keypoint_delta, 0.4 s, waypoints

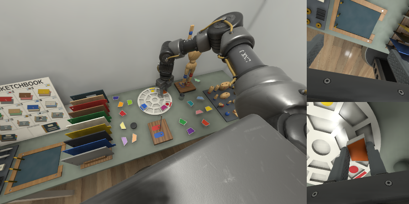R 71 579 526, 0 100 0, 79 0 62, 29. L -569 324 109, 0 100 0, 91 0 42, 110. Base. Head -25 53. Camera 633, 0 80 60, 100 0 0

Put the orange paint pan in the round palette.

R508507514505501504496501500 L500500500 B500500500
